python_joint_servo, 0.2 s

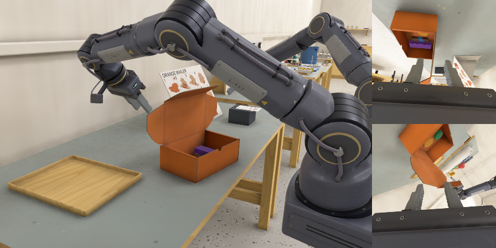R joints 21 48 -3 61 43 90 -85, 574 -242 234, 4 90 -43, -81 28 51, 40. L joints 20 50 22 54 6 80 -96, 610 202 232, 0 -67 -74, 100 0 0, 40. Torso joints 514. Base. Camera -93 817 462, 62 -73 -29, -75 -66 2
right.servo_j([0.371, 0.834, -0.055, 1.066, 0.758, 1.579, -1.481])
right.gripper.move(0.040)
left.servo_j([0.352, 0.865, 0.377, 0.946, 0.100, 1.404, -1.684])
left.gripper.move(0.040)
torso.move(0.514)
base.move(0.000, 0.000, 0.000)

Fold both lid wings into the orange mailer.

right.servo_j([0.298, 0.842, -0.062, 0.987, 0.621, 1.556, -1.634])
